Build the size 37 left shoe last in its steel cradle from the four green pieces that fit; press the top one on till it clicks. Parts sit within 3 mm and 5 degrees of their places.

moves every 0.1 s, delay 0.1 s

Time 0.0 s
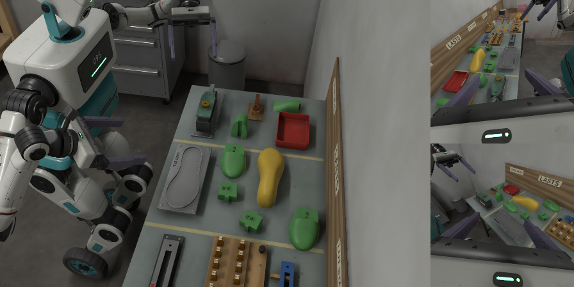C546 R446703442567552553554515417128e360730395 L483706541509553416401500489128e439721638

hold
B504500506
B514500521
B525501537
R503501501 L502501501 B531501545
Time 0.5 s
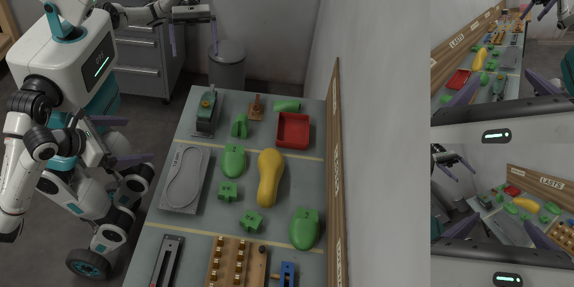C546 R456703445564551557558515420128e373730393 L487706546514553416401500483128e438721640

B528501541
B517501526
R498499499
L498499499
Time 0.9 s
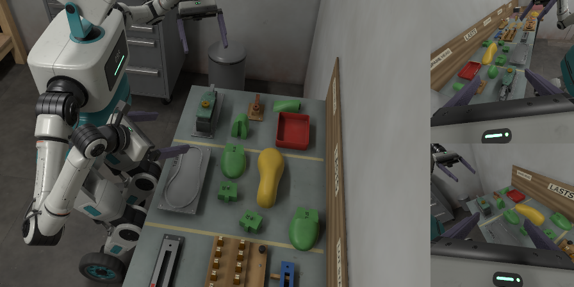C546 R471703451559552562565516426128e392730391 L493707554521553418403499475128e435722643

hold
hold
hold
L500500500
hold
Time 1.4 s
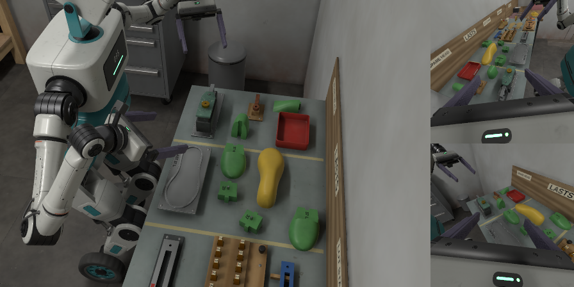C546 R470703450559552562565515425128e391730392 L493706554521553418403500476128e435721643

hold
L506505491504504500460
L512510481508508500460
L518513475510510499460
L521514471511511499460
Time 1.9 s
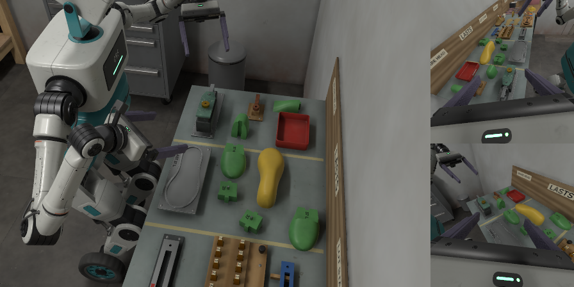C546 R470703450559552562565515425128e391730392 L495709550515558420402501482122e442718642

L521515470512511499470
L521516469512511499500
L521516469512512499500
L522516469513512499500
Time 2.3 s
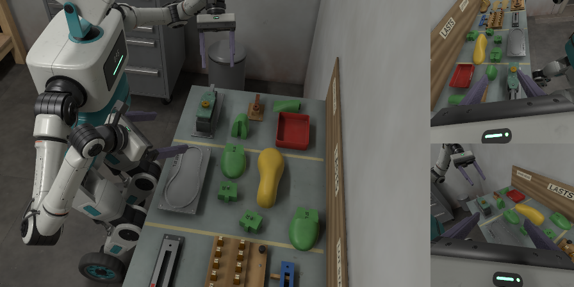C546 R470703450559552562565515425128e391730392 L504715537503571430400503500073e464716626

L523518469512511498500
L524521468512511498500
L524526469512511499500
L522528471511510499500
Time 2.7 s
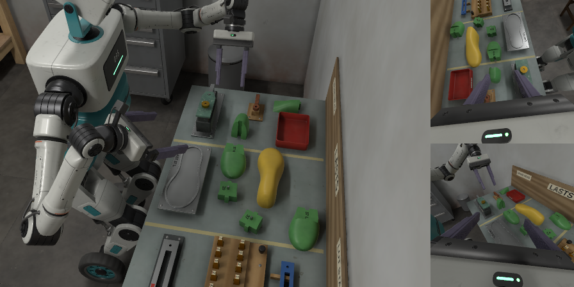C546 R470703450559552562565515425128e391730392 L515723523492583446402503519070e478710605

L518530477508508498500
L513530483505506498500
L508524491503503499500
L504517496
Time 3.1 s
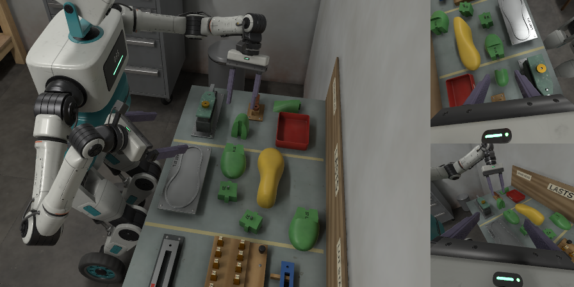C546 R470703450559552562565515425128e391730392 L522736512486590459406500533070e484706589

L501509499
L500503500
hold
hold
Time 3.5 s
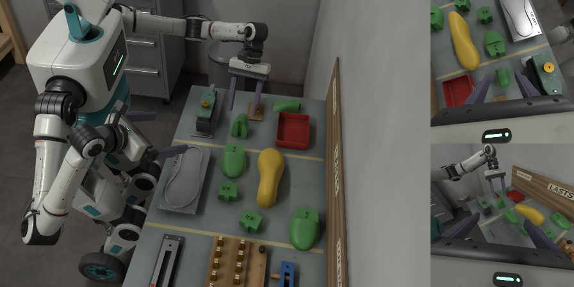C546 R470703450559552562565515425128e391730392 L523741511486591460406500533070e483707588

hold
L500514500
L500528500
L501531501
L501526500500499500500e495516501
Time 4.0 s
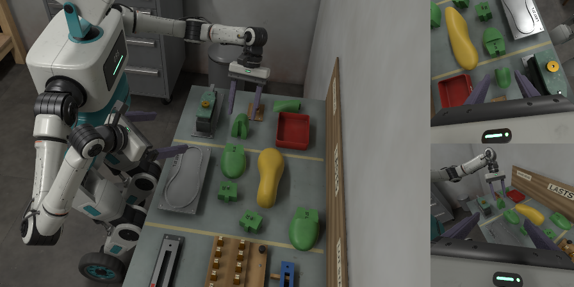C546 R470703450559552562565515425128e391730392 L523747511486591460406500533070e483711589

L500521500
L500517500
L500513501
L500509500
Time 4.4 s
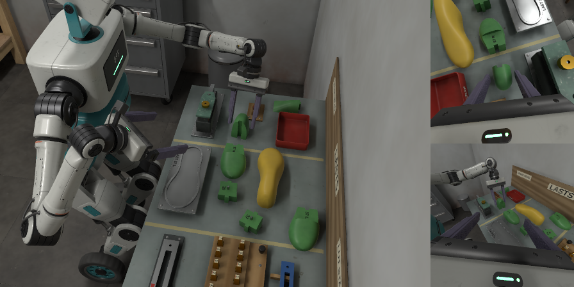C546 R470703450559552562565516425128e391730392 L524757512486591460405500532070e481717589

L500505500
hold
L500500500
L500500500500500500460
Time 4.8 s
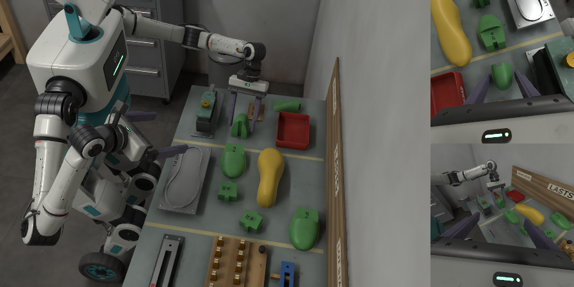C546 R470703450559552562565515425128e391730392 L524759512486591460405500532070e480717589

L500500500500500500460
L500500500500500500460
L500500500500500500460
L500500500500500500490
L500500500500500500490
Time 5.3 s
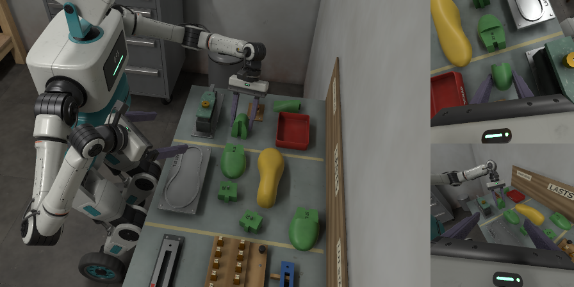C546 R470703450559552562565515425128e391730392 L524759512486591460405500532053e480717589

L500500500500500500490
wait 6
L500482500
L500464500
L500452499
L497448497
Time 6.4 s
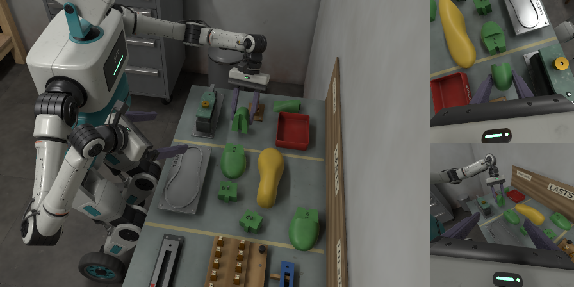C546 R470703450559552562565515425128e391730392 L524747512487591460405500532053e483711588

L487452489499499500500
L477461479498497500500
L468474471497497501500e502491497
L462486467497497502500
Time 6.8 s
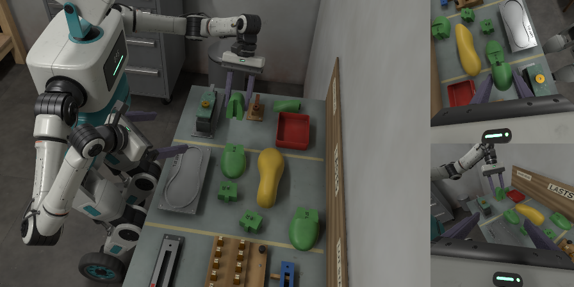C546 R470703450559552562565515425128e391730392 L517730505488590458404501529053e484705587

L460495465496496502500
L460500464496496501500
L460504465496497501500
L460509466497497501500
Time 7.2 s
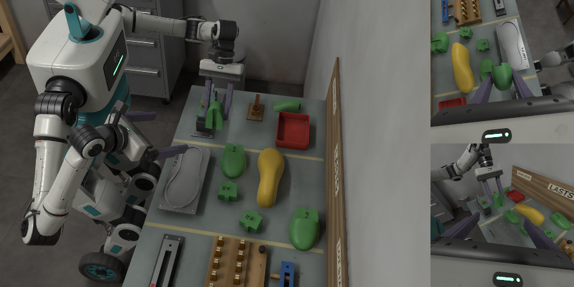C546 R470703450559552562565516425128e391730392 L499729489489588453403501524053e484706583

L463517468497497501500
L468524471497497501500
L478527480497498501500
L489526490
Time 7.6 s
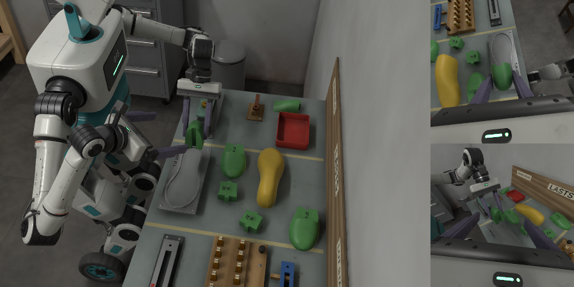C546 R470703450559552562565516425128e391730392 L484737476491585449402501519053e483713577

L496520497
L499514500
L500507500
hold
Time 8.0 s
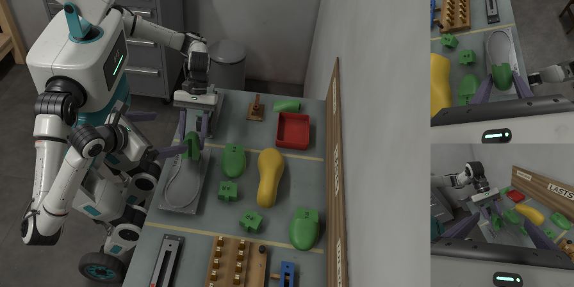C546 R470703450559552562565515425128e391730392 L482746474490585448402501519053e481719578

hold
hold
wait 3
L500505500
L499510500500500501500
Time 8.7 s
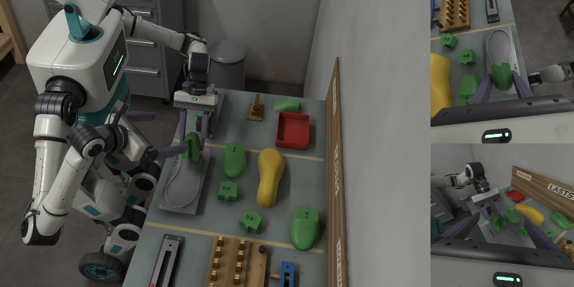C546 R470703450559552562565515425128e391730392 L482746474490585448402501519053e481719578

L500510501
L501507502
L500505503501500499500
L500503504503500499500
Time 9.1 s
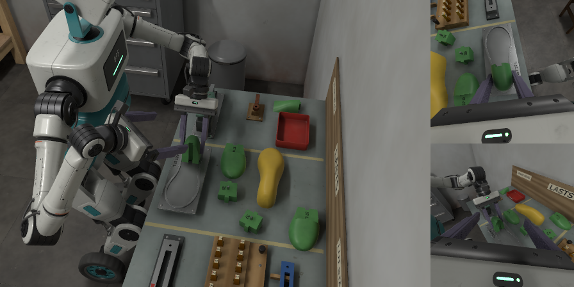C546 R470703450559552562565515425128e391730392 L482750475490585448402500519053e480721578

L501502503505500499500
L501502501507499499500
L501503501507499498500
L501504501506500498500
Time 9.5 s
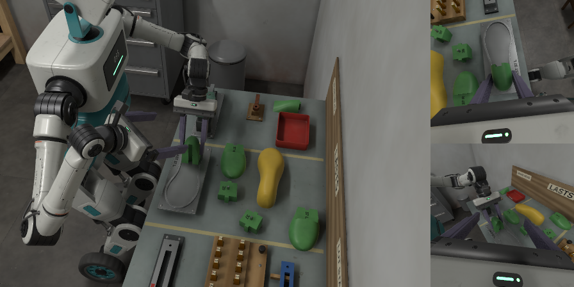C546 R470703450559552562565516425128e391730392 L482751475491589455402500519053e481719576

L501503502
L501501502502500500500
Le499503498
hold
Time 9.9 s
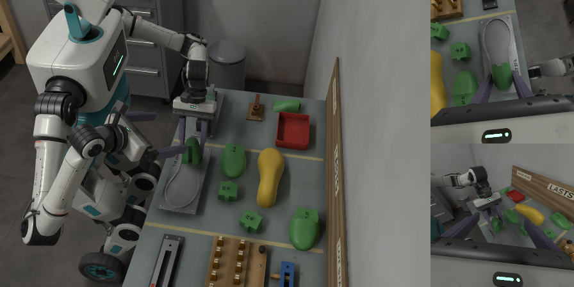C546 R470703450559552562565515425128e391730392 L482752475492591458402500519053e481718573

hold
L501501503501500500515
hold
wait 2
L501501502
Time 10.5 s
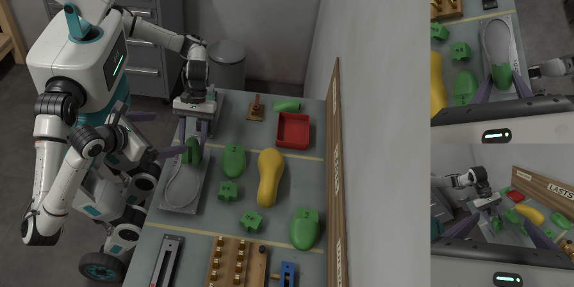C546 R470703450559551562565515425128e391730392 L482752475492591458402500519055e481718573

hold
hold
hold
L500486500
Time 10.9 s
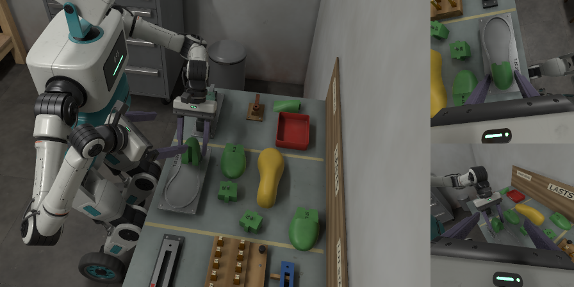C546 R470703450559552562565515425128e391730392 L482752475492591459402500519068e481718573

L500470500
L500459500
L500456500
L500460500
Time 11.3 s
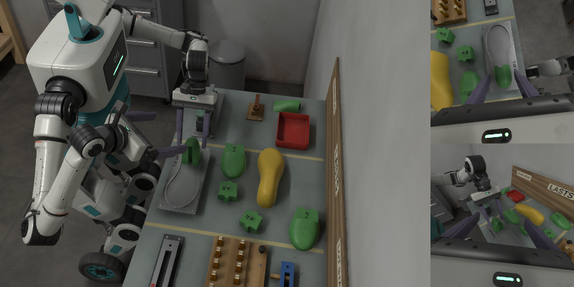C546 R470703450559552562565515425128e391730392 L482738475492591459402500519068e484709570

L500469500
L500483500
L500495500
hold
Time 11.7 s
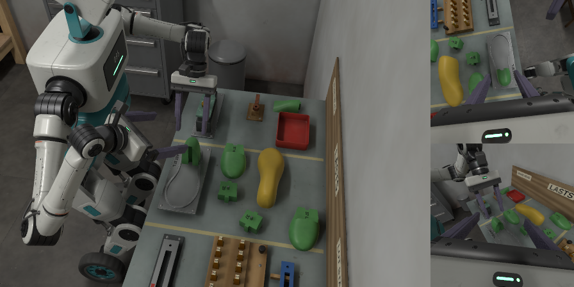C546 R470703450559552562565515425128e391730392 L482727476492591459402500519068e484703568

hold
B501500497
B504500487
B508500473
R500500499 L500500499 B512500460
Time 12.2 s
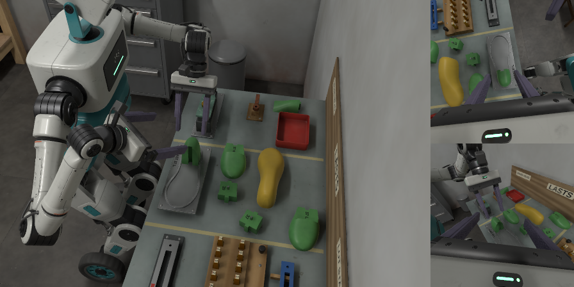C546 R469703449560552561564515424128e390730391 L482727474491591459402500521068e486703567

B516499448
L499500499 B519499439
R500501499 B521499432
L500500499 B522498429
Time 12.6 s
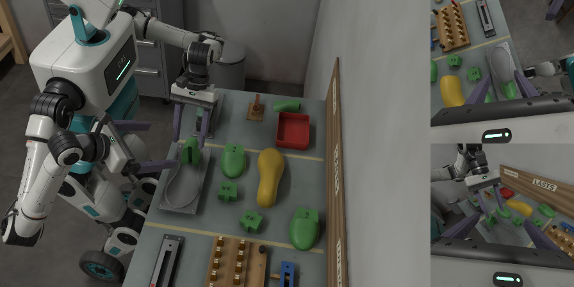C546 R464703436569552551551515416128e377730391 L480727459485591461406500535068e498703550

B522498428
B521499429
B520499434
B518499442
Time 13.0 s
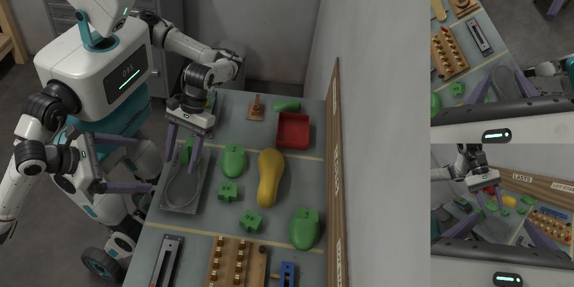C546 R453703419578551535532516406128e359731395 L474727438477591465416500555068e512703522

R500500500 B514499451
B511499463
L500500501 B507500476
L501500501 B503500490
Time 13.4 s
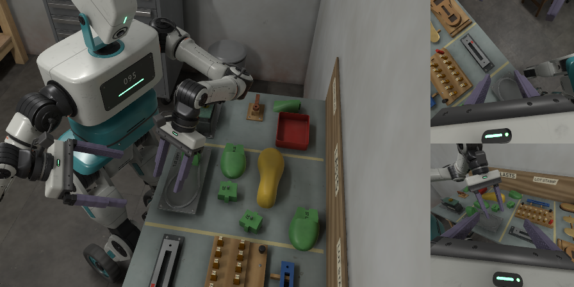C546 R443703408583551522516516403128e345731400 L466727423472591470427500568068e518703500

R501500501
hold
hold
hold
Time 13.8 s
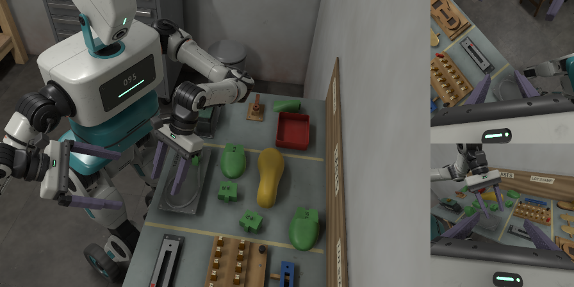C546 R442703408583552521515516402128e345730400 L466727423471591470427500568068e518703500

L516501498499497500523
L533501496498494500500
L544502495497492500500
L550502494496491500500
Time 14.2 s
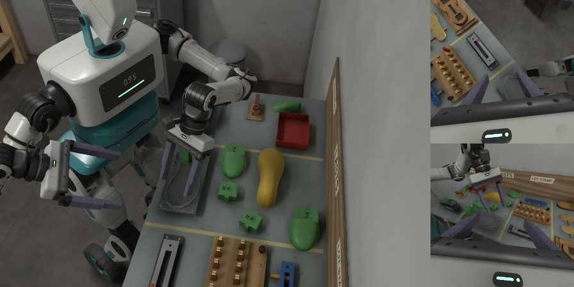C546 R442703408583552521515515402128e345730400 L476728422473590466423501564089e520704503

L552502493496490500500
L552502493496490500500
L553502493496490500500
L553502494496490500500
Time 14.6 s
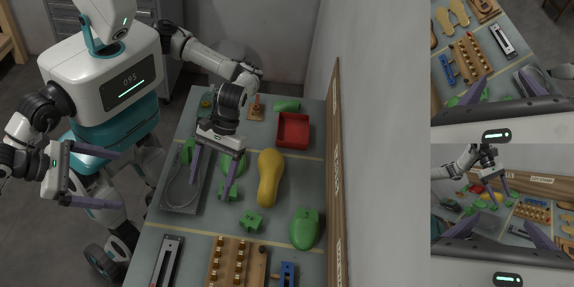C546 R442703408583551521515515402128e345730400 L502729419479588456413505550091e526705514

L553502494496490500500
L553502494496490500500
L552502493496490500500
L552502494496490500500
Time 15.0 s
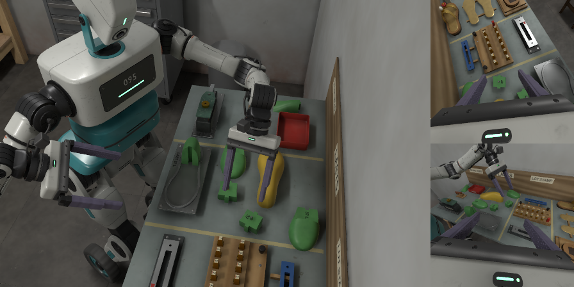C546 R442703408583552521515515402128e345731400 L522730416485585450408506538091e528705518

L553501494497490499500
L553502494497490499500
L552503493496491500500
L551505494496491500500
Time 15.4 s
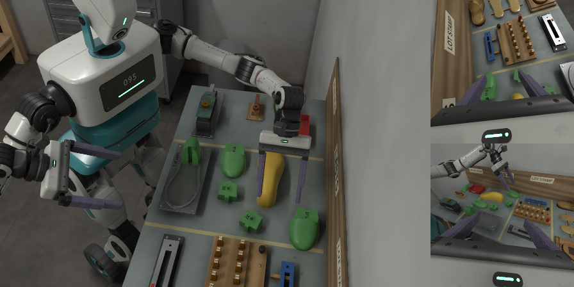C546 R442703408583552521515515402128e345730400 L549731414493582443403507522091e529702518

L545509495496491499500
L537512496497493499500
L524514497498495499500
L511512498
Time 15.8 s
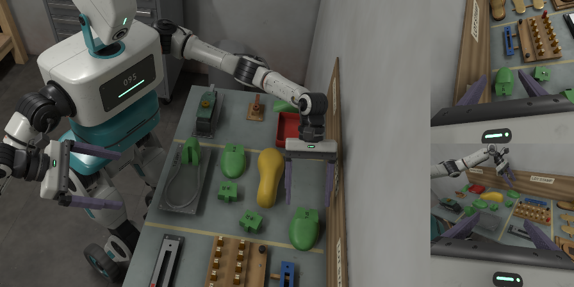C546 R442703408583552521515515402128e345730400 L565735412500579439401508512091e528701515

L503508499
L501502499
hold
hold
hold
